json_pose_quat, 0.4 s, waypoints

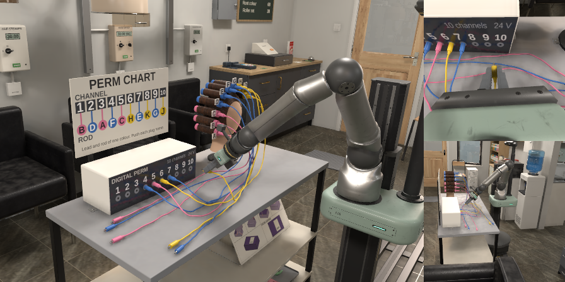R 335 -448 882, 10 -70 -71, -99 -14 0, 12. Base. Camera 1343 374 1429, -74 -59 -32, -64 77 4
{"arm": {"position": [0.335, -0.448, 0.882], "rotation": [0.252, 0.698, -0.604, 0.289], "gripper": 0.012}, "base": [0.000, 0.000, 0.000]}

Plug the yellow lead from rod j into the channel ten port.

{"arm": {"position": [0.326, -0.480, 0.864], "rotation": [0.271, 0.657, -0.649, 0.271], "gripper": 0.000}, "base": [-0.001, 0.000, 0.000]}
